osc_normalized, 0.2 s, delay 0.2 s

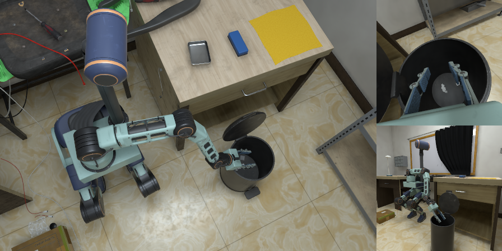R 269 686 342, 14 77 -62, 98 -19 0, 60. Camera 508 117 2010, -31 20 -93, 43 90 5

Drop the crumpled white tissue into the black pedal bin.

[0.005, -0.034, 0.068, 0.000, 0.000, 0.000, 0.01]
